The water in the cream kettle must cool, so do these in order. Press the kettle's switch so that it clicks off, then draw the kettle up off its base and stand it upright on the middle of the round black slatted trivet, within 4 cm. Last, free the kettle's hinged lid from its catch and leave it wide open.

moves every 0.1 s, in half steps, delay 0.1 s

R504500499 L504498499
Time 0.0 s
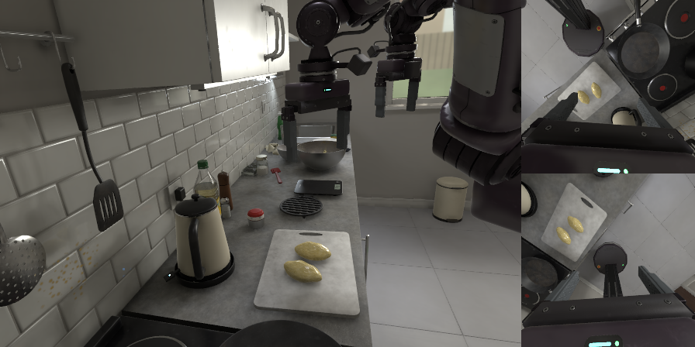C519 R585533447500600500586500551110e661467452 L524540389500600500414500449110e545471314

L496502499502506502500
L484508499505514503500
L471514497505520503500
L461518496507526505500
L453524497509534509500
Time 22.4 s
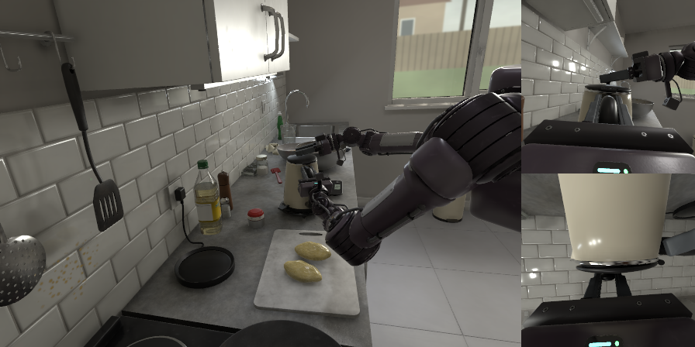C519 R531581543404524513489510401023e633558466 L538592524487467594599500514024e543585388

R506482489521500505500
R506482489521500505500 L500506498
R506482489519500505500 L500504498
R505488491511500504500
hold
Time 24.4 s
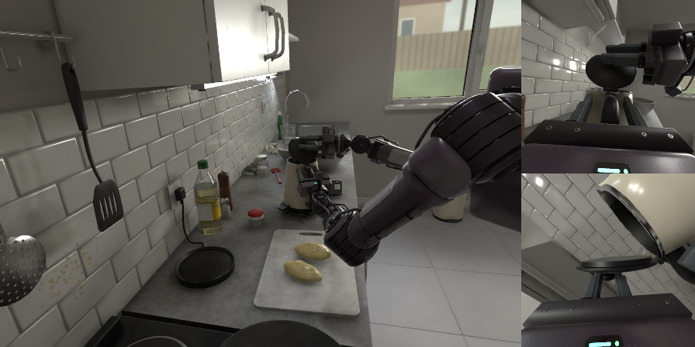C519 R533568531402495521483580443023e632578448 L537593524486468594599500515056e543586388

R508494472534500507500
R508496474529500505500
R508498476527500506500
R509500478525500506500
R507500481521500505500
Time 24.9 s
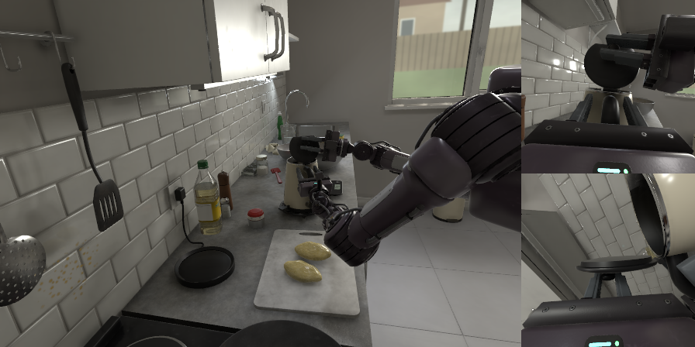C519 R534567524403484518479593470023e635582445 L537593524486468594599500515056e543585388

R508500485517500505500
R506500487513500504500
R506500489511500502500
L502498498
R506500497
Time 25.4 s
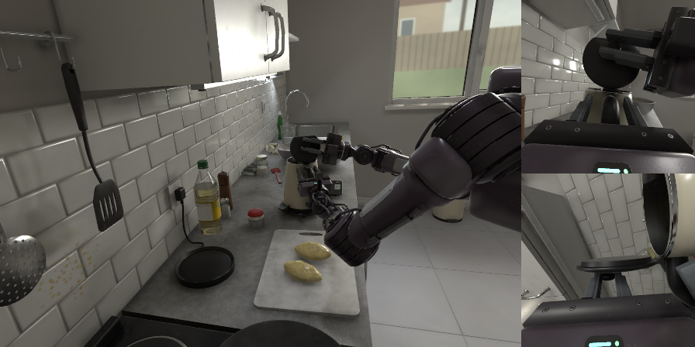C519 R534568521403479515477596484023e637584444 L538593524486468594599500515056e543585388

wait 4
L502496498
hold
hold
R504500497500500500520
hold
hold
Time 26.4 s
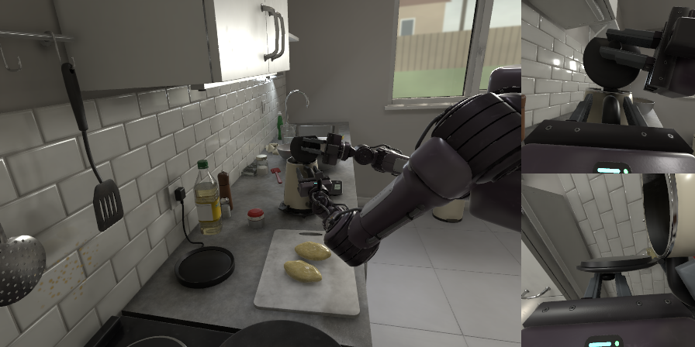C519 R534568521403479515477596484023e637584445 L537593523486468594599500515056e543585388

L502498498
hold
hold
R515502495 L502494486
R541506493 L506486465
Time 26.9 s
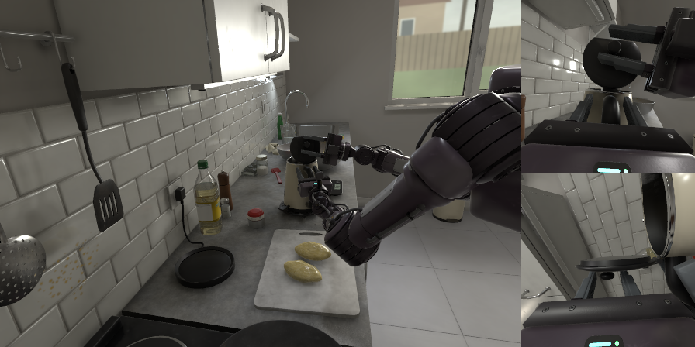C519 R535568521403479515477596484043e637584445 L537593523486468594599500515056e543585388

R563510488 L510478448
R576512484 L512468439
R573512486 L513460433
R559512490 L513452429
R536508494 L510452438
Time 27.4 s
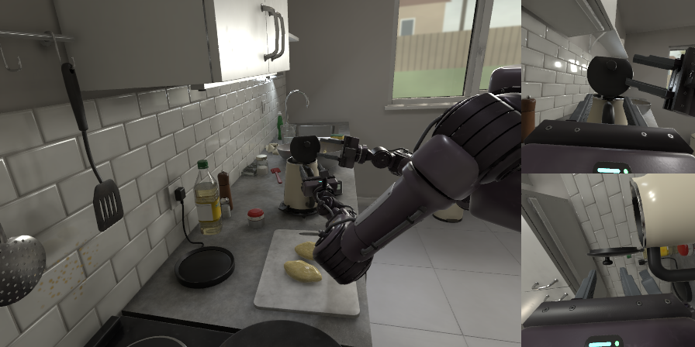C519 R551571519403479515477596484043e644591439 L540586510486468594599500515056e533586374

R514502498 L508460450
L507476466
R502498498 L504488485
hold
hold
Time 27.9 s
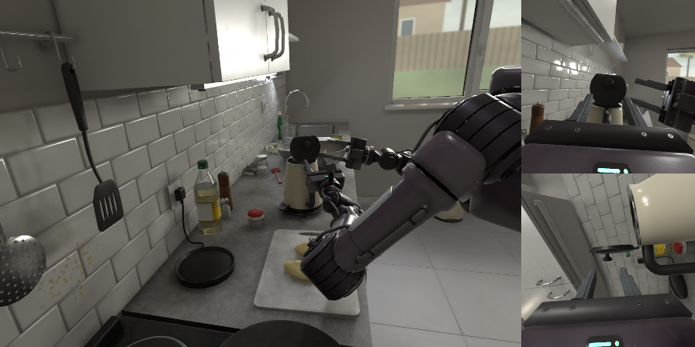C519 R555572518403479515477596484043e646592438 L541577498486468594599500515056e527584364

hold
hold
hold
hold
hold
